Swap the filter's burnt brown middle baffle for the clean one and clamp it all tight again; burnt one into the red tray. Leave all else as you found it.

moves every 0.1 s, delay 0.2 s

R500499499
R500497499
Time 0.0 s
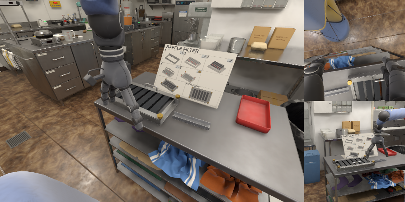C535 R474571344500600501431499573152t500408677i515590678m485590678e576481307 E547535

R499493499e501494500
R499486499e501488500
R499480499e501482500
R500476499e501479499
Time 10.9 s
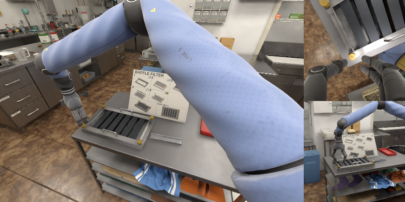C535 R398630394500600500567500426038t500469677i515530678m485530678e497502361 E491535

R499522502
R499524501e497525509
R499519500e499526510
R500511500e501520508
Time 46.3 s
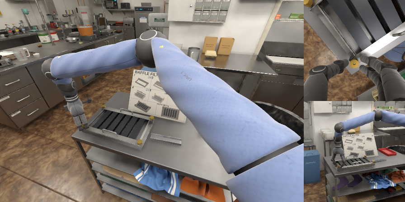C535 R398642396500600500535500406030t500473676i515525678m485526678e501532373 E491535

R500500498500551499500
R499499499500551500500
R499500499500550500500
R500499499500549500500e498514501
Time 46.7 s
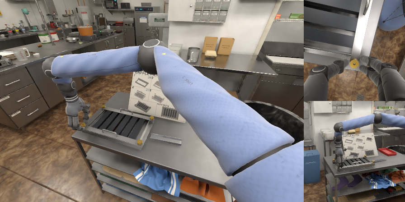C535 R398642396500600500463500407030t500473676i515525678m485526678e502539374 E491535

R500499498500549500500e498507500
R500498499500549500500e499505500
R500498499500549500500e499504500
R500499499500549500500e497501499
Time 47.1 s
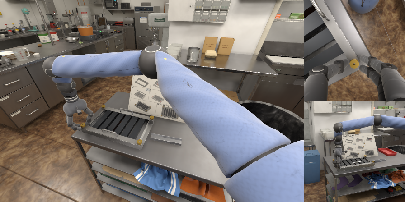C535 R398642396500600500411500454030t500473676i515525678m485526678e503542375 E491535

R500499499500548500500e498500499
R500499499500549500500e497502499
R500498499500549500500e500503500
R500498499500549500500e500503500
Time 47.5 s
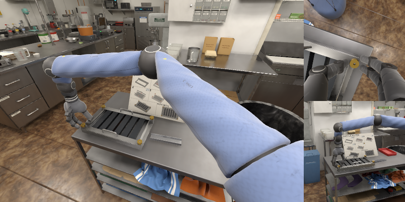C535 R398642396500600500401500514030t500473676i515525678m485526678e503542375 E491535

R500499499500549500500e498501499
R500499499500549500500e498501499
R500499498500549500500e498501499
R500499499500545500500e500503500
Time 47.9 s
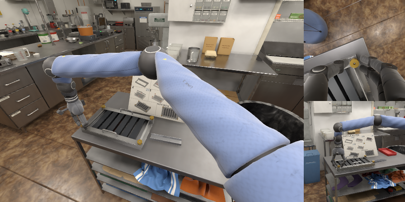C535 R398642396500600500442500581030t500473676i515525678m485526678e502542375 E491535

R500499499500530500500
hold
hold
hold
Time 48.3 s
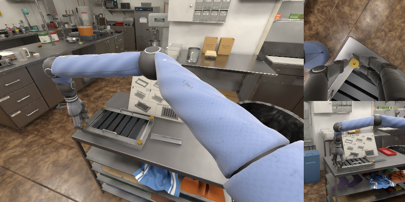C535 R398642396500600500481500598030t500473676i515525678m485526678e502543375 E491535

R500498499t500504500i500496500m500496500e500496499
Ri500495500m500495500e499491498
R500498499500499500500t500504500i500495500e497489497
R500499499500498500500t500499500i500495500m500495500e499492498
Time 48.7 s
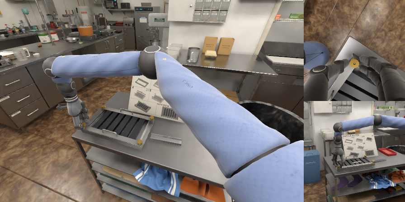C535 R398642396500600500481500598025t500475676i515523678m485523678e502540374 E491535

R500498499500498500500t500499500i500495500m500495500e500501500
R500498500500497500500i500495500m500495500e498506500
R500500499500495500500i500495500m500495500
R500499499500491500500i500500499m500495500
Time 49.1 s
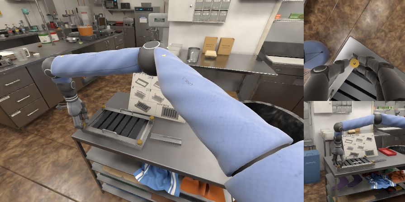C535 R398642396500600500478500598020t500475677i515518678m485518678e502539374 E491535

R500498498500479500500t500501500i500499500m500499500
R499499498500466500500t500505498i500495498m500497498
R499499498500455500500t500510497i500491497m500494497
R500498498500451500500t500511496i500490496m500492496e496485496
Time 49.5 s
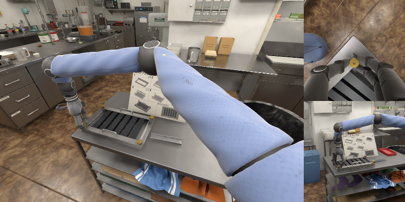C535 R398641396500600500458500591019t500475677i515518678m485515678e502538374 E491535

R500498499500449500500i500492497m500493497
R500498499500448500500t500509497m500492497
R500498499500448500500e495483494
R499498499500447500500
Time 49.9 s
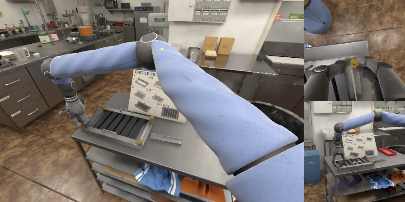C535 R398642396500600500409500541014t500478676i515514677m485514677e501532372 E491535

R499498499500447500500
R500498499500446501500e493481492
R500498499500446501500
R500498499500446500500
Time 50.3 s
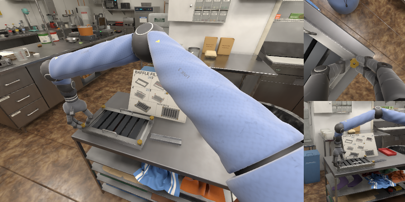C535 R397642396500600500410500457014t500478676i515514677m485514677e498522369 E491535

R500498499500446500500
R500498499500447500500e489479487
R500498499500447500500
R500497499500446500500
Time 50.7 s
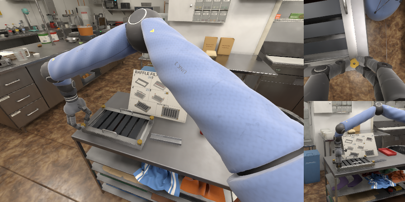C535 R397642396500600499457500409014t500478676i515514677m485514677e496515366 E491535

R500497499500446501500
R500497499500446501500e487481484
R500497499500446500500
R500497499500447500500
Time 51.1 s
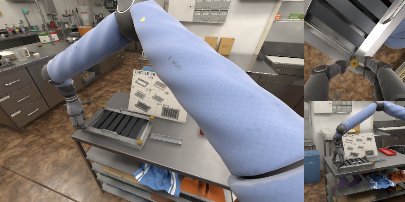C535 R397642396500600499543499410014t500478676i515514677m485514677e490503358 E491535

R500497499500450501500e491490489
R501497499500454501500e498498498
R500497499500457501500e501505504
R500498499500458500500e499503501
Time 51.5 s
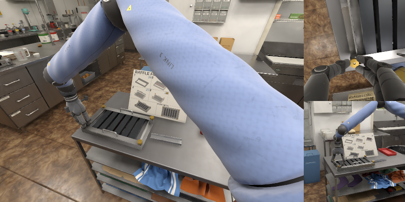C535 R397642396501600500592499461014t500478676i515514678m485514677e486498353 E491535

R500497499500457500500e498502500
R500497499500457500500e499502500
R500498499500457500500e500503501
R500497499500457500500e500503501
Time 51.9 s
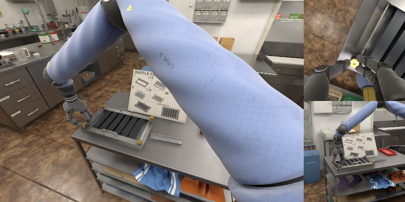C535 R397642396501600500599499514014t500478676i515515678m485514677e486498352 E491535

R500497499500457500500e500503501
R500498499500457500500e500504502
R500498499500457500500e499503501
R500498499500457500500e500502501
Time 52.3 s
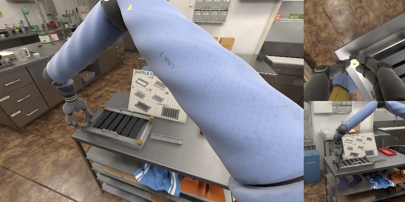C535 R397642396500600501567499574014t500478676i515514678m485514677e486498353 E491535

R500498499499459500500e500503501
R500498499499465500500e502506504
R500497499500473500500e504508507
R500496499500481500500e504507506
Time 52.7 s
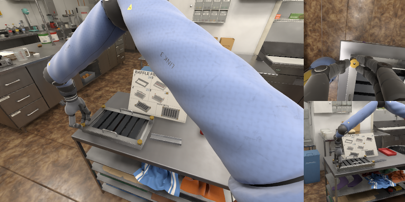C535 R397642396500600500520500598013t500478676i515514678m485514677e487498353 E491535

R501496499500488500500e501504503
Re499503501
R500498499t500507498i500495499m500495499
Rt500506498m500496499
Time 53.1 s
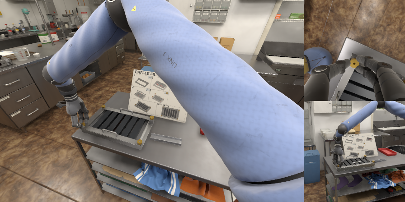C535 R397641396500600500495500600013t500478676i515514678m485514677e488499354 E491535

Ri500495498
R500496499m500495498
R500490499
R501485500500502500500
